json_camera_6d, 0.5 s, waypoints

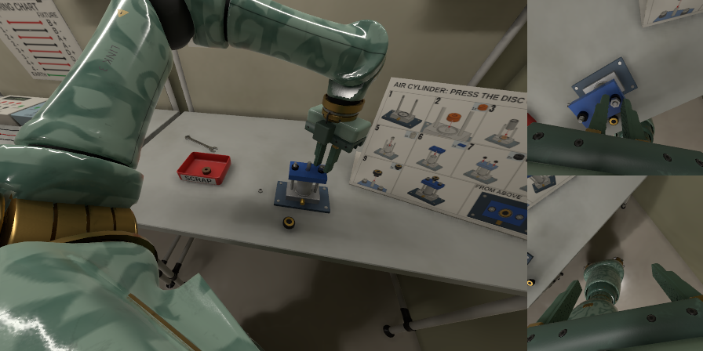R 399 80 109, 0 72 69, 75 46 -48, 110. L 141 -27 414, 0 72 69, 60 56 -58, 20. Base. Head 42 44. Camera 396, 0 -72 -69
{"right": {"position": [0.399, 0.080, 0.109], "rotation": [0.666, -0.514, 0.541, 0.746, 0.461, -0.481], "gripper": 0.110}, "left": {"position": [0.141, -0.027, 0.414], "rotation": [0.800, -0.415, 0.433, 0.600, 0.556, -0.576], "gripper": 0.020}, "base": [0.000, 0.000, 0.000], "head": [0.729, 0.765]}

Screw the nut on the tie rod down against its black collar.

{"right": {"position": [0.399, 0.079, 0.109], "rotation": [0.666, -0.516, 0.539, 0.746, 0.461, -0.481], "gripper": 0.110}, "left": {"position": [0.141, -0.027, 0.413], "rotation": [0.803, -0.412, 0.431, 0.596, 0.557, -0.578], "gripper": 0.000}, "base": [0.000, 0.000, -0.001], "head": [0.728, 0.764]}
